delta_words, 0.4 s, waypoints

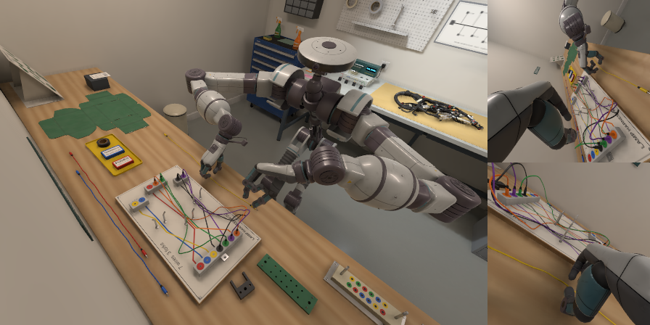R -71 760 734, -3 100 -2, -69 -4 -73, 7, tips 24 39 133, 26 78 136, 8 54 93. L 87 552 443, -48 79 -37, 72 13 -68, 9, tips 21 -37 153, 23 -79 155, 9 -54 93. Base. Camera 777, 7 67 74, 99 -11 0

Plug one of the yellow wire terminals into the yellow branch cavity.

R left 7 up 2 near 8 tipaway 0 open 1t500499500i500500500m500500500 L tipaway 0 open 1t500500500i500500500m500500500 B500500500
